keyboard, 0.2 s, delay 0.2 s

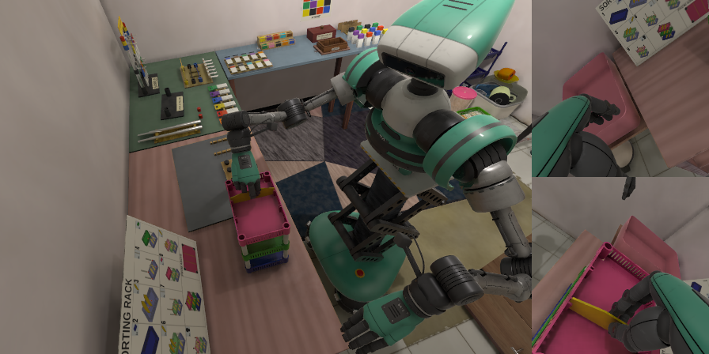R -64 656 509, 0 100 -3, 24 -3 -97, 0, tips 16 40 125, 24 53 126, 7 54 125, -11 43 56, -22 42 51. L 203 671 147, 0 100 1, 94 0 34, 96, tips 15 12 123, 21 -106 124, 4 -106 125, -13 -107 122, -28 -104 102. Base. Camera 907, -3 76 65, 100 4 0

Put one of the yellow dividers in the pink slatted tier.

R> a1
